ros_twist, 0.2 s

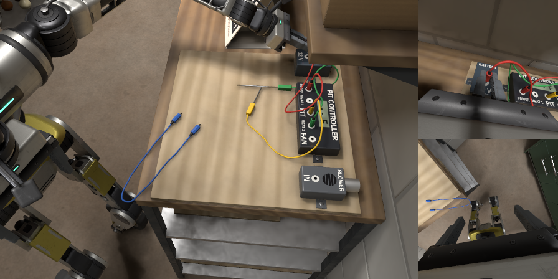R 324 -106 1194, 0 0 -100, 0 -100 0, 110. L 531 630 967, 82 31 -48, 36 -93 0, 12. Base. Camera 667 -175 1667, -28 48 -83, 89 45 -4

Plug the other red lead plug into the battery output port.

right_twist: {linear: {x: 0.000, y: 0.000, z: 0.000}, angular: {x: 0.00, y: 0.00, z: 0.00}}
right_gripper: {position: 0.110}
left_twist: {linear: {x: 0.012, y: 0.008, z: -0.013}, angular: {x: 0.00, y: 0.00, z: 0.00}}
left_gripper: {position: 0.000}
cmd_vel: {linear: {x: 0.000, y: 0.000}, angular: {z: 0.00}}
